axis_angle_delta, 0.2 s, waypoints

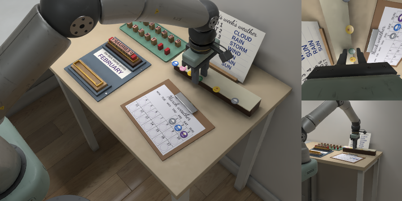R 647 -140 837, 0 0 -100, -100 -4 0, 30. Camera 152 -555 1548, 36 50 -79, 74 -67 -9

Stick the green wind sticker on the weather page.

position: 0.0 0.0 0.0; rotation: 0.02 0.07 1.00 0.4; gripper: 1.9
